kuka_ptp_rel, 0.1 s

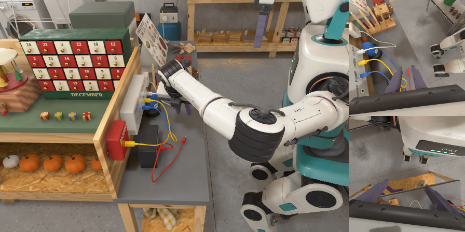R joints 151 34 -102 108 -36 97 -107, 283 -116 368, 0 0 -100, 0 100 0, 128. L joints 111 59 -107 98 -57 69 -50, 481 201 172, 5 -49 -87, -99 -12 0, 32. Torso joints 296. Base. Camera 224 845 696, 33 -71 -62, -92 -40 -2

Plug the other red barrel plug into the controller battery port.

L: PTP_REL {A1 -2.76, A2 0.95, A3 -0.68, A4 1.05, A5 -1.46, A6 -4.04, A7 0.41}
